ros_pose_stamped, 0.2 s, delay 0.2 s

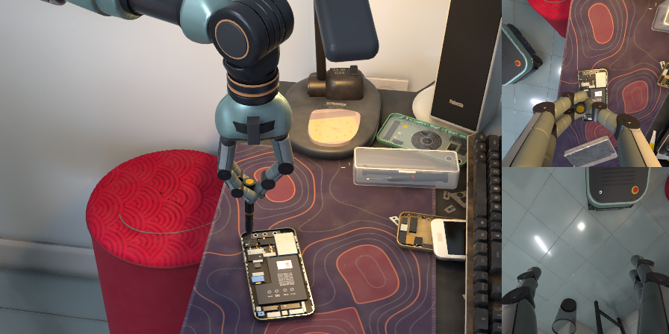R 433 -237 65, 0 0 -100, 0 100 0, 126, tips 0 -75 146, 12 74 147, -12 74 147. L 479 580 123, 0 0 -100, 58 81 0, 0, tips 0 6 145, 12 -6 146, -12 -4 146. Camera 1127 124 826, -63 44 -65, 58 81 -1
right_pose: {position: {x: 0.4328, y: -0.2369, z: 0.0645}, orientation: {x: 0.000, y: -1.000, z: 0.001, w: 0.001}}
right_gripper: {position: 0.1261}
right_thumb: {thumb_x: 0.0000, thumb_y: -0.0749, thumb_z: 0.1456}
right_index: {index_x: 0.0115, index_y: 0.0736, index_z: 0.1467}
right_middle: {middle_x: -0.0115, middle_y: 0.0736, middle_z: 0.1467}
left_pose: {position: {x: 0.4793, y: 0.5804, z: 0.1230}, orientation: {x: 0.305, y: 0.952, z: 0.000, w: 0.000}}
left_gripper: {position: 0.0000}
left_thumb: {thumb_x: 0.0000, thumb_y: 0.0059, thumb_z: 0.1450}
left_index: {index_x: 0.0115, index_y: -0.0055, index_z: 0.1462}
left_middle: {middle_x: -0.0115, middle_y: -0.0045, middle_z: 0.1460}

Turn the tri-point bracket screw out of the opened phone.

right_pose: {position: {x: 0.4326, y: -0.2368, z: 0.0646}, orientation: {x: 0.000, y: -1.000, z: 0.001, w: 0.000}}
left_pose: {position: {x: 0.4828, y: 0.5800, z: 0.1231}, orientation: {x: 0.480, y: 0.877, z: 0.003, w: -0.001}}
left_thumb: {thumb_x: 0.0000, thumb_y: -0.0008, thumb_z: 0.1420}
left_index: {index_x: 0.0115, index_y: -0.0005, index_z: 0.1442}
left_middle: {middle_x: -0.0115, middle_y: -0.0015, middle_z: 0.1446}
